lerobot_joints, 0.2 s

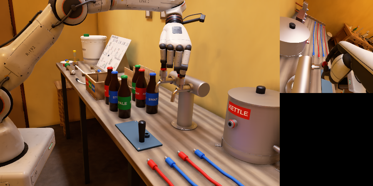R joints -28 38 54 -83 136 67, 656 175 240, 1 0 -100, -9 -100 0, 8, tips 21 45 154, 26 83 156, 9 64 89, -14 61 80, -31 59 73. Torso joints 412. Base. Camera 449 -704 467, 7 95 -31, 100 -6 1
{"j1.pos": -27.9, "j2.pos": 38.0, "j3.pos": 54.1, "j4.pos": -83.3, "j5.pos": 136.2, "j6.pos": 67.4, "grip.pos": 6, "thumb_x.pos": 21.4, "thumb_y.pos": 44.5, "thumb_z.pos": 154.5, "index_x.pos": 25.5, "index_y.pos": 82.7, "index_z.pos": 156.1, "middle_x.pos": 9.5, "middle_y.pos": 64.0, "middle_z.pos": 89.2, "ring_x.pos": -14.2, "ring_y.pos": 60.9, "ring_z.pos": 79.9, "little_x.pos": -31.3, "little_y.pos": 58.8, "little_z.pos": 72.6, "t1.pos": 412.0, "forward.pos": 0.0, "left.pos": 0.0, "turn_left.pos": 0.0}

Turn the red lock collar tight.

{"j1.pos": -27.6, "j2.pos": 39.0, "j3.pos": 52.7, "j4.pos": -84.2, "j5.pos": 138.1, "j6.pos": 66.5, "grip.pos": 0, "thumb_x.pos": 25.6, "thumb_y.pos": 55.4, "thumb_z.pos": 150.5, "index_x.pos": 26.6, "index_y.pos": 74.8, "index_z.pos": 152.9, "middle_x.pos": 9.4, "middle_y.pos": 64.0, "middle_z.pos": 89.1, "ring_x.pos": -14.5, "ring_y.pos": 61.3, "ring_z.pos": 80.3, "little_x.pos": -30.8, "little_y.pos": 58.9, "little_z.pos": 72.7, "t1.pos": 411.7, "forward.pos": -0.1, "left.pos": 0.0, "turn_left.pos": 0.0}
